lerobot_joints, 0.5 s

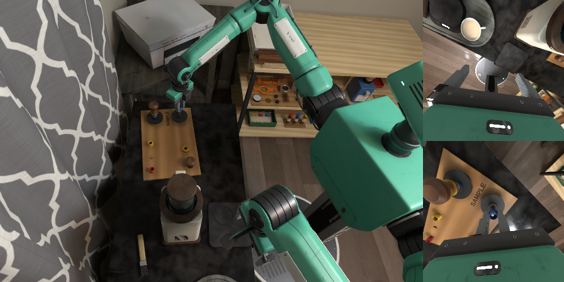R joints -25 115 2 103 -72 63 -107, 488 -553 81, 0 -1 -100, -85 -53 0, 20. L joints 113 29 -88 106 -67 97 -101, 496 70 290, 0 0 -100, 0 -100 0, 110. Torso joints 632. Camera 717 192 1000, -27 -49 -83, -93 35 10
{"right_j1.pos": -24.7, "right_j2.pos": 114.6, "right_j3.pos": 2.4, "right_j4.pos": 103.0, "right_j5.pos": -72.1, "right_j6.pos": 62.7, "right_j7.pos": -107.1, "right_grip.pos": 18, "left_j1.pos": 112.6, "left_j2.pos": 29.2, "left_j3.pos": -88.3, "left_j4.pos": 106.2, "left_j5.pos": -67.4, "left_j6.pos": 96.5, "left_j7.pos": -101.5, "left_grip.pos": 100, "t1.pos": 631.6}

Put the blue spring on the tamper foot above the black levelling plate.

{"right_j1.pos": -29.6, "right_j2.pos": 114.3, "right_j3.pos": 3.6, "right_j4.pos": 102.6, "right_j5.pos": -73.6, "right_j6.pos": 59.3, "right_j7.pos": -106.3, "right_grip.pos": 12, "left_j1.pos": 112.6, "left_j2.pos": 29.3, "left_j3.pos": -88.3, "left_j4.pos": 106.2, "left_j5.pos": -67.4, "left_j6.pos": 96.5, "left_j7.pos": -101.4, "left_grip.pos": 100, "t1.pos": 631.7}
